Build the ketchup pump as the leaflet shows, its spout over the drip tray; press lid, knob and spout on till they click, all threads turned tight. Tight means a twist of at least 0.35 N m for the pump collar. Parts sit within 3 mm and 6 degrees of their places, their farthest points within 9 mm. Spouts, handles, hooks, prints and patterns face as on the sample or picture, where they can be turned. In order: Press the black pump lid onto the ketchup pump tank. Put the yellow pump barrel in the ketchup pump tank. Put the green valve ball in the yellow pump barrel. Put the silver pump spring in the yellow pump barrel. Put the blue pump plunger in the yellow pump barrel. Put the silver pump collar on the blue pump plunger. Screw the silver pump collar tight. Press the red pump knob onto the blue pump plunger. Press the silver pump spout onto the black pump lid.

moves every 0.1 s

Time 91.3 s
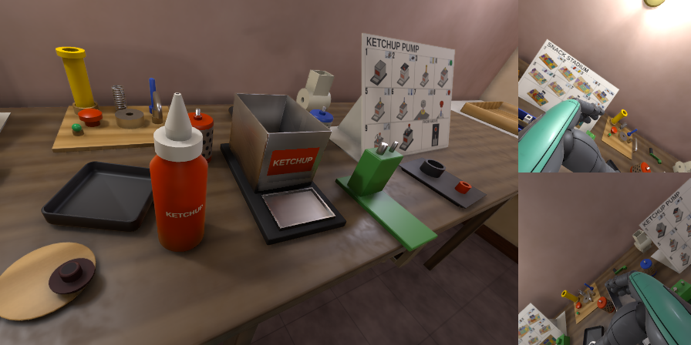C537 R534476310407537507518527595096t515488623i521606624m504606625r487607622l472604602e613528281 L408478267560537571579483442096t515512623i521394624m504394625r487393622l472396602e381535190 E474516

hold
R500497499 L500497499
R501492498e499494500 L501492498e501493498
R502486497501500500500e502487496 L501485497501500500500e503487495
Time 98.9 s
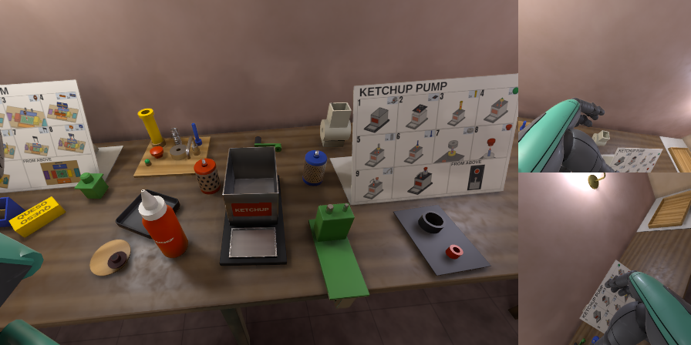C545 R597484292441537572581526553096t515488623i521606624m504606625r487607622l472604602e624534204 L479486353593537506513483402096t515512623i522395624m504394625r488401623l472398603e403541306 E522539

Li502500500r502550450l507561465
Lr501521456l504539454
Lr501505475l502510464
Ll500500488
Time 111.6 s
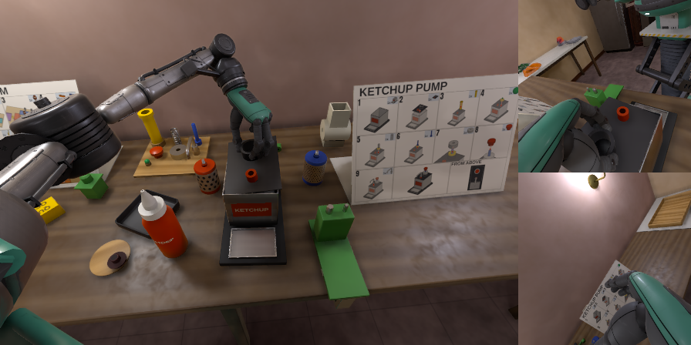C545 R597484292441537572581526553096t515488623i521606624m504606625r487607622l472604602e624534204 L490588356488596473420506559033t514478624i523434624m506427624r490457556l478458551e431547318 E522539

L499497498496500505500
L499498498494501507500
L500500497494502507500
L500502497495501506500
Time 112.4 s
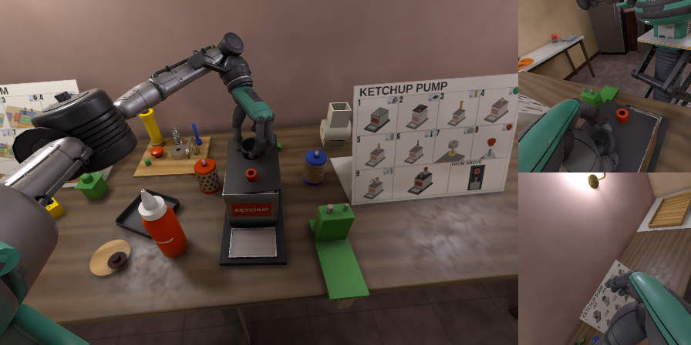C545 R597484292441537572581526553096t515488623i521606624m504606625r487607622l472604602e624534204 L490587355480592467420504560033t515478624i523434624m506427624r490457556l478458551e438546319 E522539

hold
hold
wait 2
L499501498
hold
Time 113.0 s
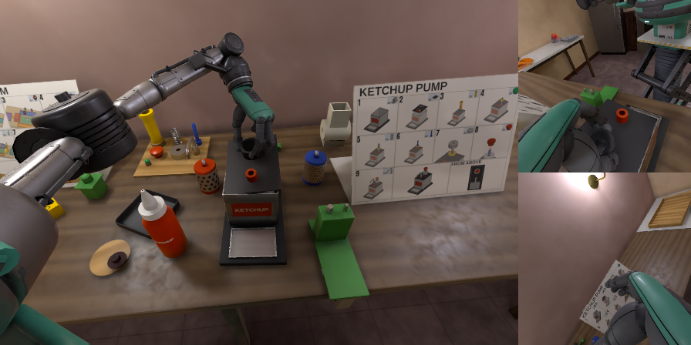C545 R597484292441537572581526553096t515488623i521606624m504606625r487607622l472604602e624534204 L490587355480592467420504560033t514478624i523434624m506427624r490457556l478458551e438546319 E522539

L499502499
L499502498
hold
L499501498
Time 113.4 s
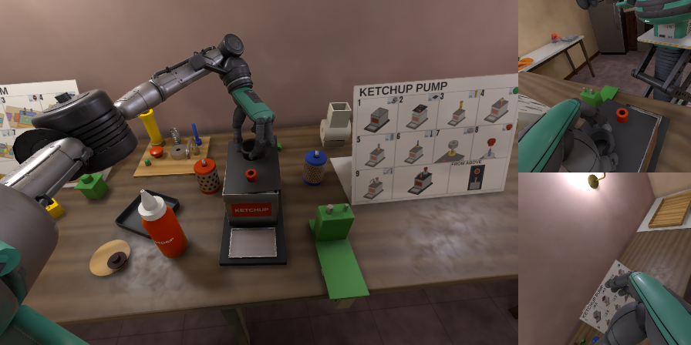C545 R597484292441537572581526553096t515488623i521606624m504606625r487607622l472604602e624534204 L490588355480592467420504560033t514478624i523434624m506427624r490457556l478458551e438547319 E522539

L499502498
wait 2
L499501498
L499502498
hold
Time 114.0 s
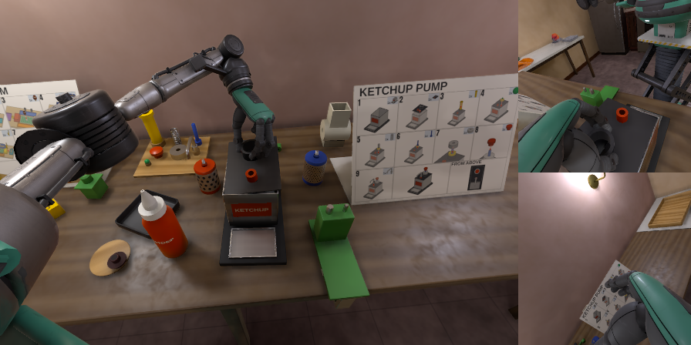C545 R597484292441537572581526553096t515488623i521606624m504606625r487607622l472604602e624534204 L490588356480592467420504560033t514478624i523434624m506427624r490457556l478458551e438547319 E522539

hold
Li499507498m500519494
L499502498
hold
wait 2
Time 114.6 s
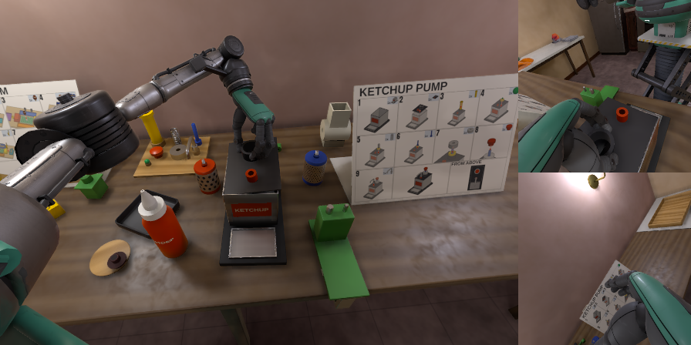C545 R597484292441537572581526553096t515488623i521606624m504606625r487607622l472604602e624534204 L490588356481592467420505560033t514478624i523434624m506427624r490457556l478458551e438547319 E522539

L499502498
L499502499
L500503499
hold
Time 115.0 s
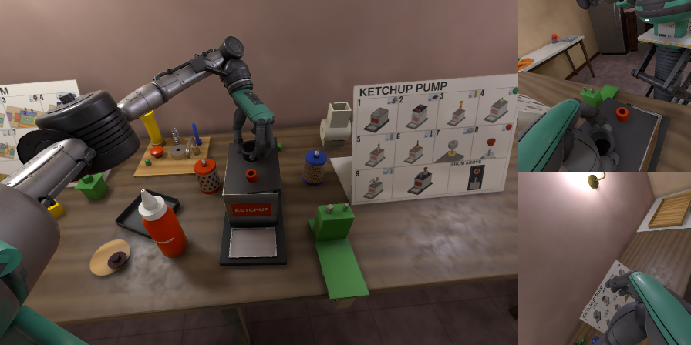C545 R597484292441537572581526553096t515488623i521606624m504606625r487607622l472604602e624534204 L490589356481592467420505560033t515478624i523434624m506427624r490457556l478458551e439547320 E522539

L499503500
hold
hold
L499502500
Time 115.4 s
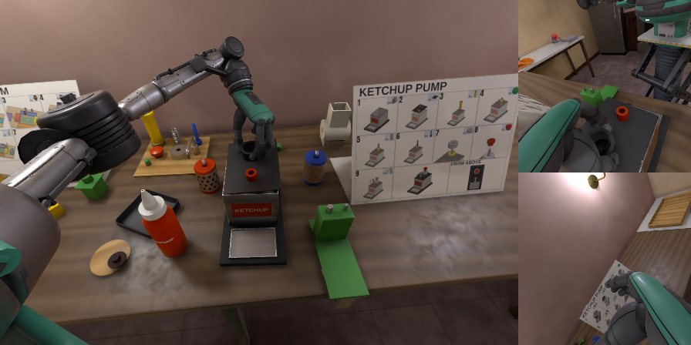C545 R597484292441537572581526553096t515488623i521606624m504606625r487607622l472604602e624534204 L490589356480592467420505560033t515478624i523434624m506427624r490457556l478458551e439547320 E522539

hold
L499501499
L500500500
hold
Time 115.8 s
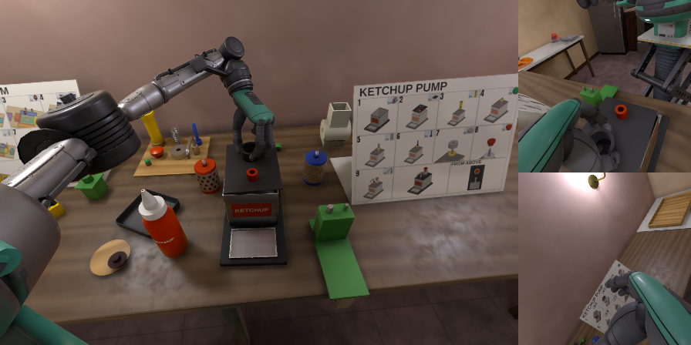C545 R597484292441537572581526553096t515488623i521606624m504606625r487607622l472604602e624534204 L490589356480592467420504560033t517478624i523433624m506427624r490457556l478458551e439547320 E522539

L500501501
Lt501468489
L500502500
hold
L501501500
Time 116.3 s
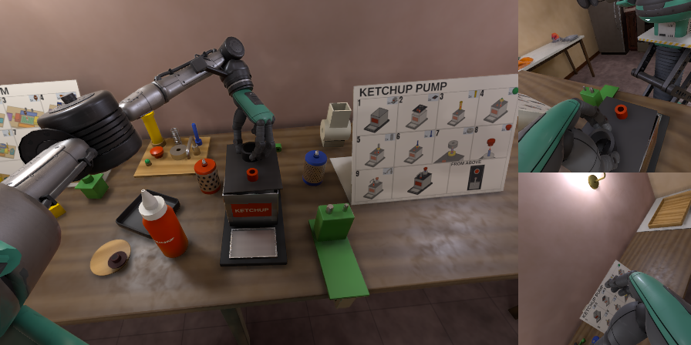C545 R597484292441537572581526553096t515488623i521606624m504606625r487607622l472604602e624534205 L490589356480592467420504560033t517477624i523433624m506427624r490457556l478458551e439547320 E522539

L501500499
L500500499
L499501499
Lt500469489i500508498
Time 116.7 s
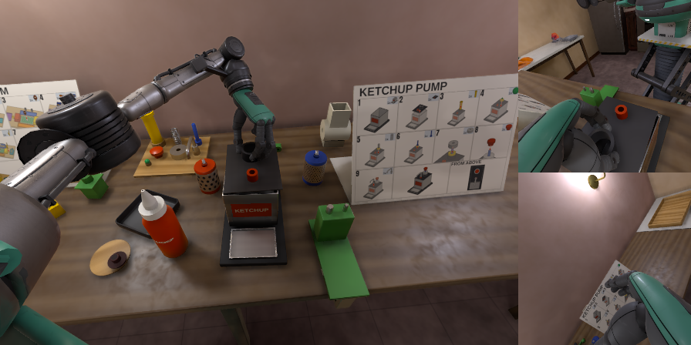C545 R597484292441537572581526553096t515488623i521606624m504606625r487607622l472604602e624534204 L490589356480592467420504560033t517477624i523433624m506427624r490457556l478458551e439547320 E522539

L500502500
hold
L500501500
L499500500
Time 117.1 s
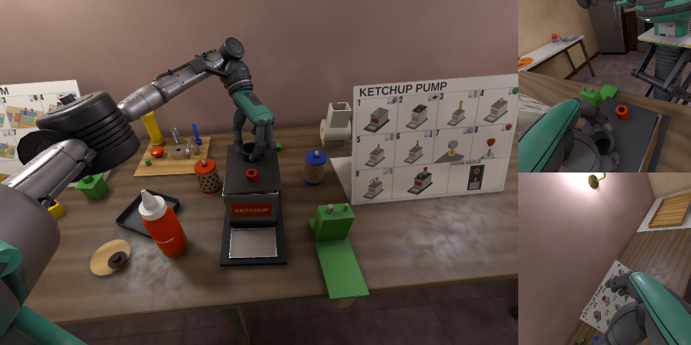C545 R597484292441537572581526553096t515488623i521606624m504606625r487607622l472604602e624534205 L490589356480592467420504560032t516477624i524434624m506426624r490457556l478458551e439547320 E522539

hold
hold
L500501500
L500502500
hold
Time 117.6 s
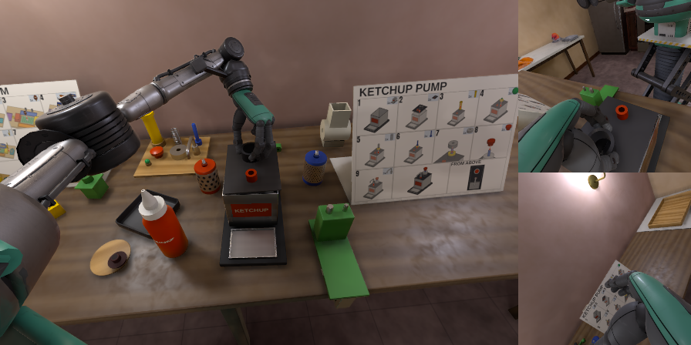C545 R597484292441537572581526553096t515488623i521606624m504606625r487607622l472604602e624534205 L490589356480592467420504560032t516477624i524434624m506426624r490457556l478458551e439547320 E522539

L500501502
L500500501
hold
hold
hold
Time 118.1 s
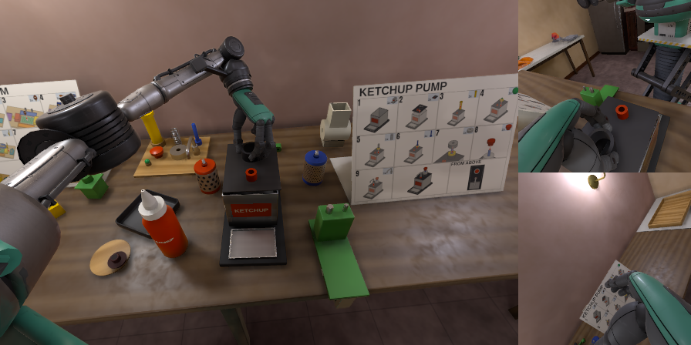C545 R597484292441537572581526553096t515488623i521606624m504606625r487607622l472604602e624534204 L490589356480592467420504560032t516477624i524434624m506426624r490457556l478458551e439547320 E522539

hold
hold
L500500501
L501500502t500469489i499507499m499521493
L502499501
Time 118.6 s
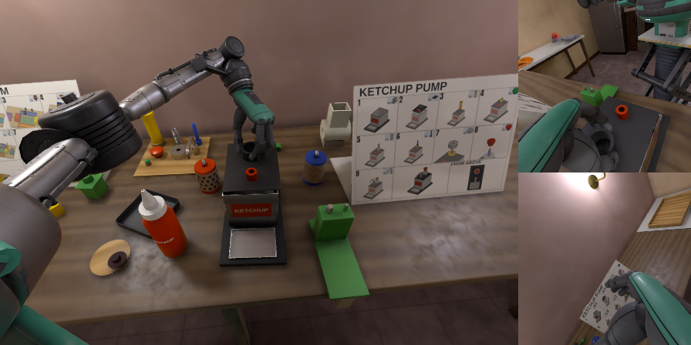C545 R597484292441537572581526553096t515488623i521606624m504606625r487607622l472604602e624534204 L490589356480592467420504560032t516477624i524434624m506426624r490457556l478458551e440547320 E522539

L502498499
hold
L500498499
L500498498
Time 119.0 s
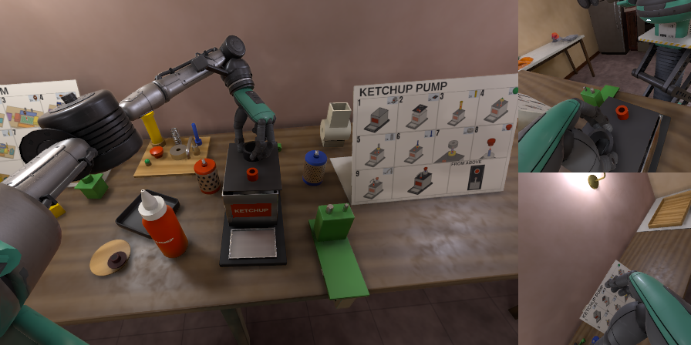C545 R597484292441537572581526553096t515488623i521606624m504606625r487607622l472604602e624534204 L491588356480592467420504560032t514477623i524434625m506426625r490457556l478458551e440547320 E522539

L500499498
L500501499
L500501500
L500501500
L500502500
hold
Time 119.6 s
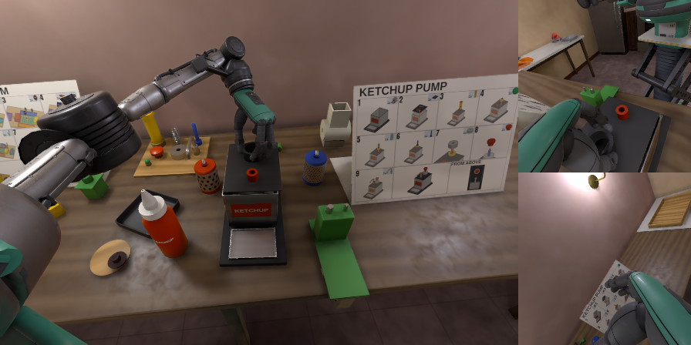C545 R597484292441537572581526553096t515488623i521606624m504606625r487607622l472604602e624534205 L491589356480592467420504560032t514477623i524434625m506426625r490457556l478458551e439547320 E522539

hold
L500501501
L499499500
L499500499
L499499498
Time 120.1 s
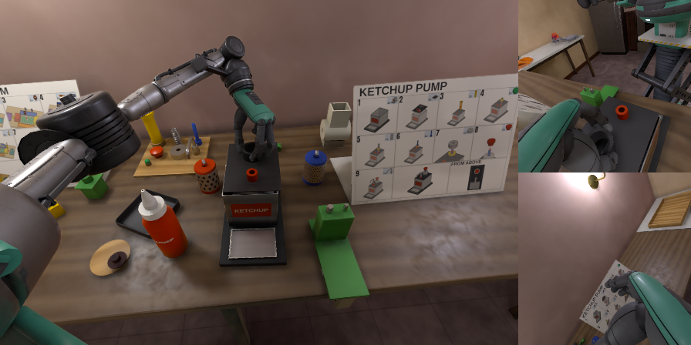C545 R597484292441537572581526553096t515488623i521606624m504606625r487607622l472604602e624534204 L491589356480592467420504560032t514477623i524434625m506426625r490457556l478458551e439547319 E522539

L498498498
L499499499
L500501500
hold
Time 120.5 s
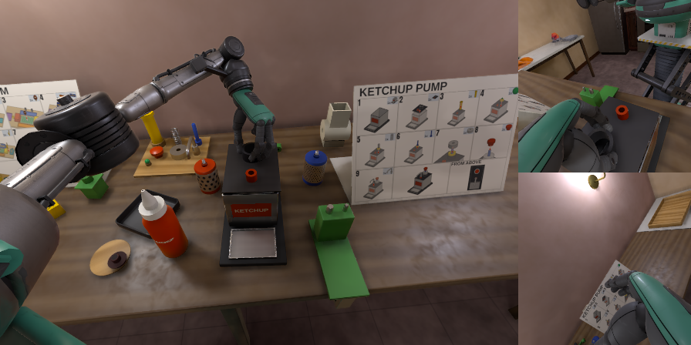C545 R597484292441537572581526553096t515488623i521606624m504606625r487607622l472604602e624534204 L490589355480592467420504560032t514477623i524434625m506426625r490457556l478458551e438547319 E522539

L500502500
hold
L500502500
hold
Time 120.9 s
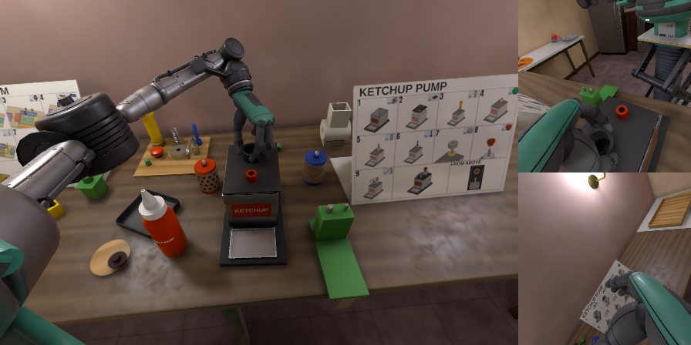C545 R597484292441537572581526553096t515488623i521606624m504606625r487607622l472604602e624534205 L490589355480592467420504560032t514477623i524434625m506426625r490457556l478458551e438548320 E522539

L500502500
hold
L500502501499499500500t503469489i498507498m500522492
L500502501498499499500
L499501501497498498500
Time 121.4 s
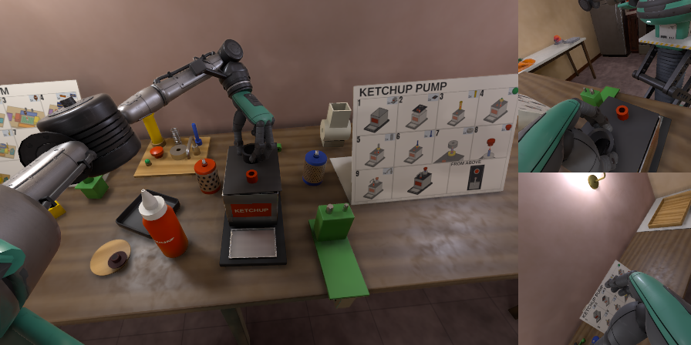C545 R597484292441537572581526553096t515488623i521606624m504606625r487607622l472604602e624534205 L490589355482592465420507559032t515477623i523434625m506426625r490457556l478458551e439548320 E522539

L499501501497498498500
L499501500497498499500
L499501500497498499500
L500501500497498499500
